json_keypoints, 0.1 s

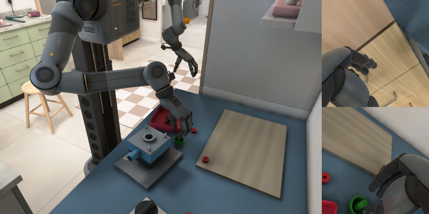R 520 -273 70, -1 0 -100, 97 -25 -1, 23, tips 17 27 124, 25 67 124, 6 67 125, -14 67 121. L 345 235 46, 1 0 -100, -100 0 -1, 96, tips 17 13 122, 29 -106 123, 6 -107 125, -18 -107 121. Camera 727 -861 580, -36 75 -56, 90 44 1
{"right": {"points": [520.9, -273.1, 190.1, 499.0, -267.9, 70.3, 540.6, -278.5, 69.9], "thumb": [17.0, 27.3, 123.8], "index": [25.3, 66.7, 124.4], "middle": [5.6, 66.9, 124.9], "ring": [-14.4, 67.0, 120.9]}, "left": {"points": [344.2, 235.6, 166.3, 286.8, 235.5, 46.0, 402.8, 235.5, 46.6], "thumb": [16.9, 12.6, 122.0], "index": [29.1, -106.0, 123.5], "middle": [5.6, -106.9, 124.6], "ring": [-18.0, -107.0, 121.0]}}

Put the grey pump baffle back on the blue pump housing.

{"right": {"points": [521.5, -270.9, 186.0, 499.8, -265.5, 66.1, 541.3, -276.1, 65.8], "thumb": [16.9, 27.4, 123.8], "index": [25.1, 66.8, 124.4], "middle": [5.6, 67.1, 125.0], "ring": [-14.8, 67.2, 120.8]}, "left": {"points": [344.2, 235.2, 166.4, 286.8, 235.1, 46.1, 402.8, 235.1, 46.7]}}
